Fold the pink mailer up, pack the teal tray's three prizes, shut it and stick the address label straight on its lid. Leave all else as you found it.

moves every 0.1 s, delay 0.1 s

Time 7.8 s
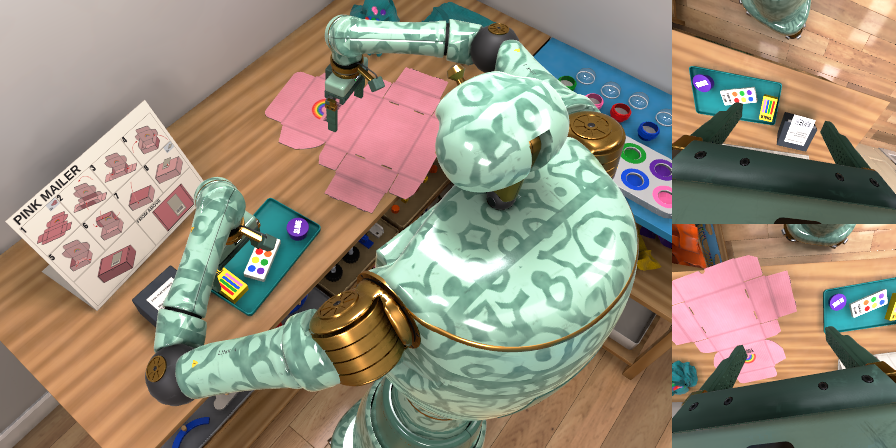C557 R505760494500600500450500413110e576700480 L453766402500600500444499417110e440726333

L525484544501495500500
L524485541501495500500
L515490525
L505496509
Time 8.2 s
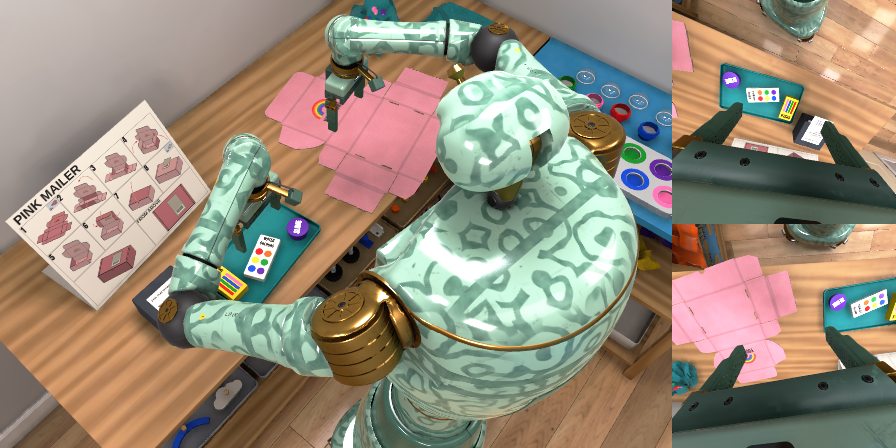C557 R506760495500600500450500413110e576700480 L462760418499600500450499413110e442724349

hold
hold
L500500499
hold
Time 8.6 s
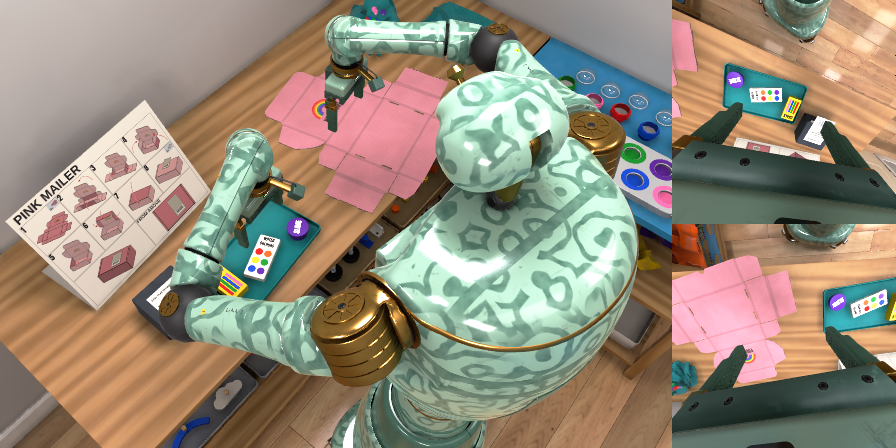C557 R505760494500600500450500413110e576700480 L462760418500600500450500413110e442723351

B501498500
B503492501
B506483502
B509474502
